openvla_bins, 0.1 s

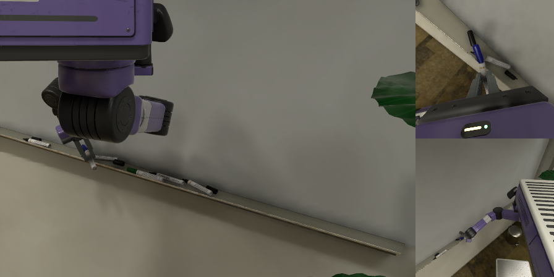R -399 57 1694, 20 75 63, 88 -42 21, 14. Camera 1548, 4 -94 -34

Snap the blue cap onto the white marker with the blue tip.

139 132 120 128 139 138 0
